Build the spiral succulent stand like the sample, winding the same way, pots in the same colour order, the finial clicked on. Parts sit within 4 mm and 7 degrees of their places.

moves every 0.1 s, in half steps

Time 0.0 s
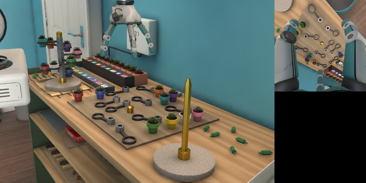C519 R489557515500600500465500594158t500410647i585472647m553573647r447573647l415472647e424441456

R498498498
R498492498t500504500i496501500m498497500r502497500l504501500
R500484496t500507500i493502500m496494500r504494500l507502500
R498482498500502500500t500510500i491503500m494492500r506492500l509503500
R498486504500504500500t500510500i491503500m494492500r506492500l509503500
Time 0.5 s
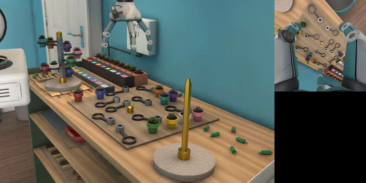C519 R489554515500600500466500594145t500420647i577475647m547565647r453565647l423475647e423441456

R499498512500508500500t500508500i490503500m494492500r506492500l510503500
R499512520500512500500t500506500i490503500m494492500r506492500l510503500
R500526528502520500500t500505500i490504500m494491500r506491500l510504500
R500536534502530500500t500506500i490504500m494491500r506491500l510504500
R498542536500538500500t500507500i490504500m494491500r506491500l510504500
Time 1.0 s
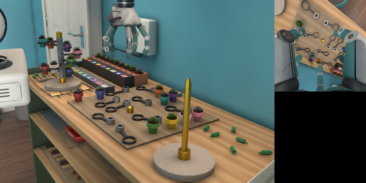C519 R489559522500600500481500598119t500429647i563480647m539553647r461553647l437480647e427443461

R498546538500544500500t500508500i490503500m493491500r507491500l510503500
R498546536502546500500t500508500i489503500m493491500r507491500l511503500
R498546534502548500500t500508500i489503500m493491500r507491500l511503500
R500544534500550498500t500508500i489504500m493491500r507491500l511504500
R500542532500550498500t500508500i489504500m493491500r507491500l511504500
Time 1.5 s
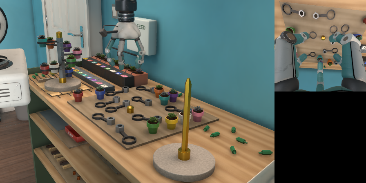C519 R489573533500600499526501597089t500442647i547485647m529540647r471540647l453485647e433450472

R498542532502548500500t500509500i489504500m493491500r507491500l511504500
R498542530502550500500t500510500i489503500m494491500r506491500l511503500
R500542532502550500500t500511500i494502500m497495500r503495500l506502500
R498542532502550500500t500511499i496501499m498496499r502496499l504501499
R498544532500550500500
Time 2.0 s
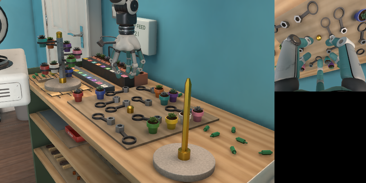C519 R489586543500600500571500571059t500459647i534489647m521529647r479529647l466489647e439457481

R500544532500550500500t500506500i499500500m499499500r501499500
R500546534502548500500t500505500
R498548534502546500500t500503499i494502498m496495498r504495498l506502498
R498546534500544498500t500510496i484505494m490486494r510486494l516505494
R498544534500538498500t500501500i501500500m500501500r500501500l499500501
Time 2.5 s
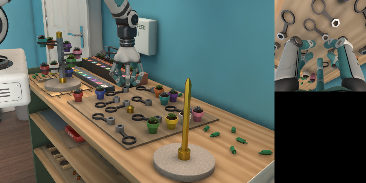C519 R489600553500600499594500534039t500469644i525492644m515521644r485521644l475492643e443468491

R498540528502530500500
R499536522502524500500t500496502
R501528514502516500500
R498520508502508500500
R498510502
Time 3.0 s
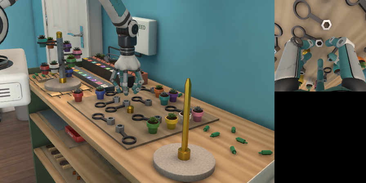C519 R489608559500600500598500518053t500466646i533489646m520528646r480528646l467490647e445476497

hold
hold
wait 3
R500496496
R498494494
R498496496
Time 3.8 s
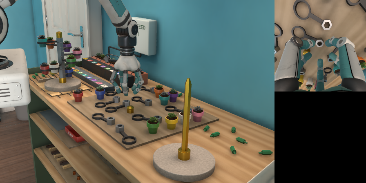C519 R489608558500600500598500518053t500466646i533489646m520528646r480528646l467490647e445475497

hold
hold
R500500498
R500514498
R500530498
R500540498
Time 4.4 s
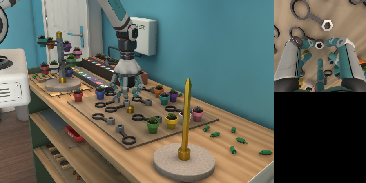C519 R489613558500600500598500518053t500466646i533489646m520528646r480528646l467490647e446478498

R500540498
R498530498
R498520498
R498508498
hold
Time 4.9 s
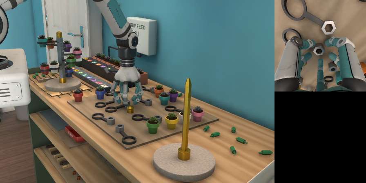C519 R489620559500600500598500518053t500466646i533489646m520528646r480528646l467490647e448483501

R500498496
hold
hold
R498498498
Ri489503501l511503501
hold
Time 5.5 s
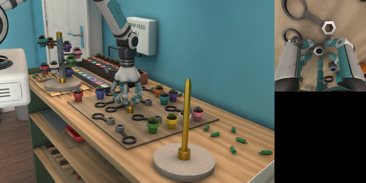C519 R489620559500600500598500518053t500465646i529491647m520528646r480528646l471491648e448483501

Ri489503501l511503501
Ri489504500l511504500
Ri489504500l512504499
Ri489504499l513504497
Ri488503498l514504496
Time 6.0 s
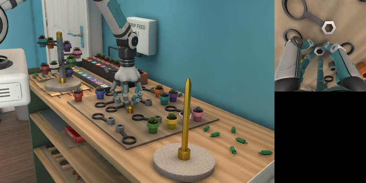C519 R489619559500600500598500518053t500465646i520495650m520528646r480528646l480495650e448483501

Ri485502496l517503494
Ri484501495l517502494
hold
hold
R500480496i484501494
R500454494
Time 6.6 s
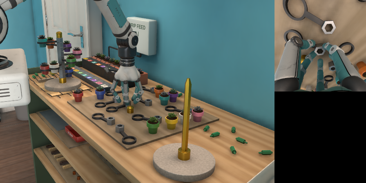C519 R489619558500600500598500518053t500465646i520496652m520528646r480528646l481496651e447482500

R505430482500504500500
R512418463500506500500
R526414434500510500500
R537418412498514500500
R540426398498516500500
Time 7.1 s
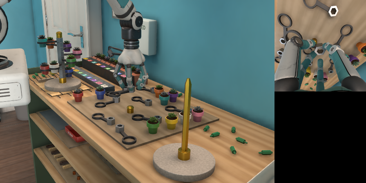C519 R494597545500600500599500511053t500465646i521495653m520528646r480528646l481496651e445466487

R542434393500518500500
R544440389500520500500
R544442387498520500500
R544442387498520500500
R546444387498522500500
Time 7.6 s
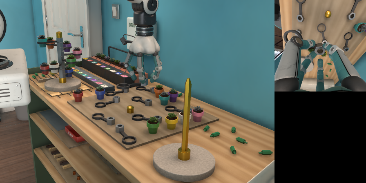C519 R506581516500600501600500492053t500465646i521495653m520528646r480528646l481496651e443453468

R546444387498522500500
R546444387500522500500
R546444387500522500500
R544446387498520500500
R544446389498518500500
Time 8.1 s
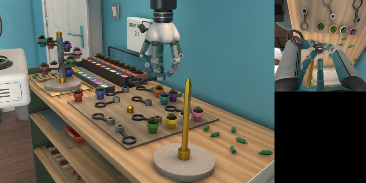C519 R519566485500600501596500472053t500465646i521495653m520528646r480528646l481496651e440447453

R546444389498518500500
R546446387498518500500
R544448391498516500500
R537456406500512500500
R530468424500508498500
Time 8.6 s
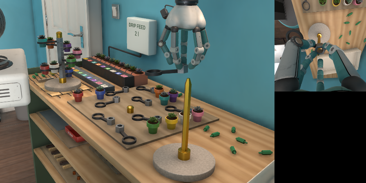C519 R531552456500600501591501458053t500465646i521495653m520528646r480528646l481496651e440446443

R519484449
R508498471498502500500
hold
R500498498
hold
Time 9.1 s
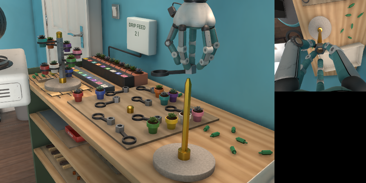C519 R534551449500600500590500456053t500465646i521495653m520528646r480528646l481496651e442446441

R498498498
hold
hold
R498500500
hold
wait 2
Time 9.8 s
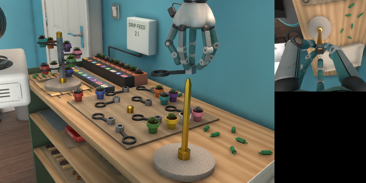C519 R534551449500600500590500456053t500465646i521495653m520528646r480528646l481496651e442446441

R496510494502504498500
R496520492506508498500
R496526494
R498532496
R498534498
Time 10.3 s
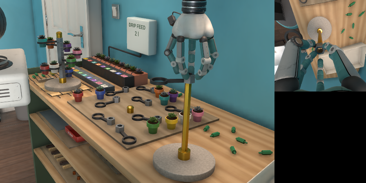C519 R534558448501600502588501453053t500465646i521495653m520528646r480528646l482496651e443447440

R498534498498500496500
R496536498493502488500
R494538498491502482500
R494534498489500479500
R494528498487500477500
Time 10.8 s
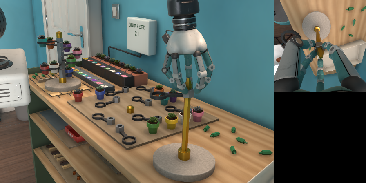C519 R534568449514599495587485452053t500465646i521493653m520528646r480528646l482495651e443447442

R494526500487500475500
R494526498487500475500
R494526498487502477500
R494528498487502477500
R494528498487500479500
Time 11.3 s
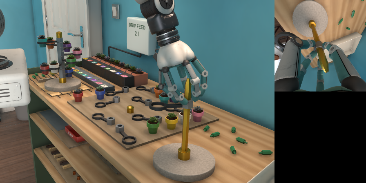C519 R533576449536592483580461455053t500465646i522493653m520528646r480528646l482495651e440446445

R494524498489500481500
R494526498491500482500
R496534498491502482500
R496544498493502486500
R498562498496500492500
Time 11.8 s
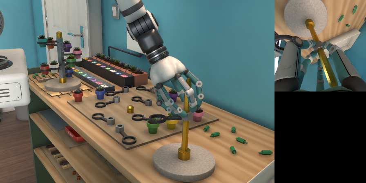C519 R532586449548584476573446458053t500465646i522494653m520528646r480528646l483496651e445448449

R500580496
R500588496
R500584496
R498564498
R498540498
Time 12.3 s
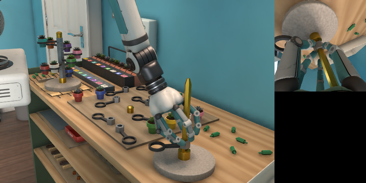C519 R532607449549584476573446459053t500465646i522494653m520528646r480528646l483496651e461460453

R500516496
R500504496
hold
hold
Ri487502495l511501495
Ri496501499l503500499
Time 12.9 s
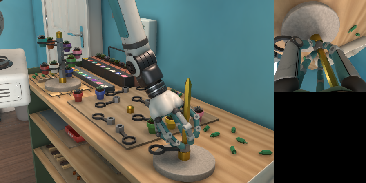C519 R532608449549584476573446459053t500465646i522494653m520528646r480528646l482496651e462462453

Ri501500500l499500500
Rt500499500m501501500r499501500
Rt500498500i500500499
Rt500498500i500500499m501502500r499502500l499500499
Rt500496500i503499499m502503500r498503500l497499499
R490492503t500495500i501499497m503504500r497504500l496498498
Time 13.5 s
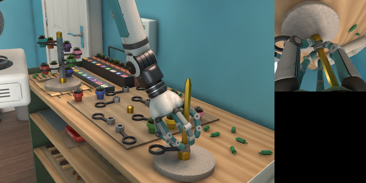C519 R533608449549584476573446459058t500463646i525493653m521530646r479530646l480496650e463462453

R477482511i499500495l497497497
R454476531502502502500t500499500i499499495m501501500r499501500l496497497
R431478552504504504500t500501500i502499497m500499500r500499500l494497498
R414484571506504506500t500502500i506498499m499498500r501498500l492497499
R406490579508506508500t500503500i508497500m499498500l491497500
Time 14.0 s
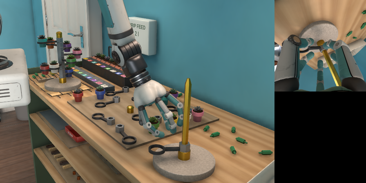C519 R518603460546586477574449456063t500460646i526492647m523532646r477532646l474492647e453456459

R405494584511508509500t500503500i508497500m498498500r502498500
R405498584511508511500t500503500m498498500r502498500l496498500
R405500586511508513500m498498500r502497500
R407498587511510513500t500502500m499498500
R411498591513510513500
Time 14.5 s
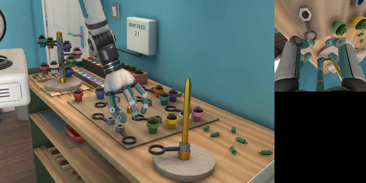C519 R492603484536592482574460446055t500464646i533489647m521529646r479529646l467489647e439452470

R417498597513510515500
R426498602513512515500
R434500608513512515500
R442500613511510515500
R449498617511510515500
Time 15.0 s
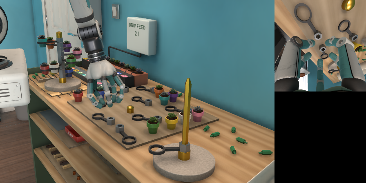C519 R472603514523597489572476435054t500465646i533489647m521528646r480528646l467489647e431453480

R457498621511512515500
R467498624511512515500
R475498626511510515500
R479498625509510514500
R479498627509510512500
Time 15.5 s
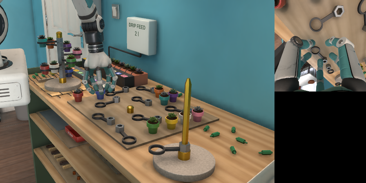C519 R463603548509599495567490426054t500465646i533489647m521528646r480528646l467489647e429461493

R479500627509508512500
R480500615507506510500
R483502597506506508500
R488506571504504506500
R492510542
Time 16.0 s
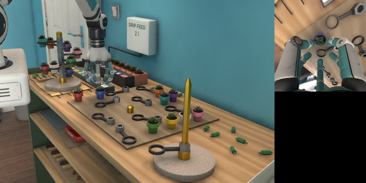C519 R457604577500600499562499422054t500465646i533489647m521528646r480528646l467489647e429474505

R497508520
R498502504
R498498498502500500500
hold
hold
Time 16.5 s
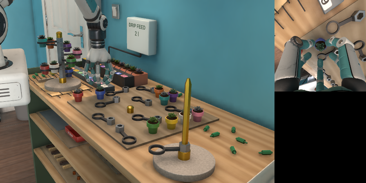C519 R457605580500600500562500422054t500465646i533489647m521528646r480528646l467489647e429477507

hold
hold
R502496496
hold
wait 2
R500514498
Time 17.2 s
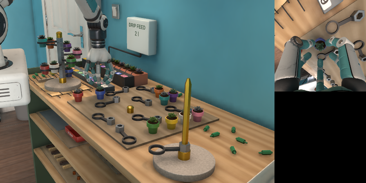C519 R457605580500600500562500422054t500465646i533489647m521528646r480528646l467489647e429477507

R500530496
R500538496
R500538498
R500530498
R498520498
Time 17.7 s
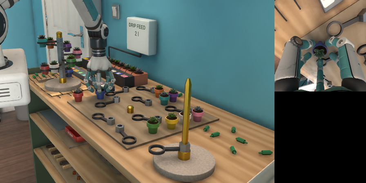C519 R458615580500600499562500422054t500465646i533489647m521528646r480528646l467489647e431482510

R498508498
R498502496
hold
hold
Rt500501500i498501500r501499500l502501500
Rt500505500i494502500m497496500r503496500l505502500
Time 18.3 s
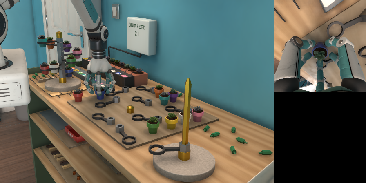C519 R458616580500600500562500422053t500466646i533489647m520528646r480527646l468489647e431483510

Rt500508500i491503500m495494500r505494500l508503500
Rt500505500i494502499m494492500r502496500l505502500
Rt500505500i494502499m497496500r503496500l505502500
Rt500501500i497501499m500499500r501499500l502501499
Rt500505498i492502497m497495497r504495497l508502496
Rt500508496i487504494m493490494r507490494l513504494
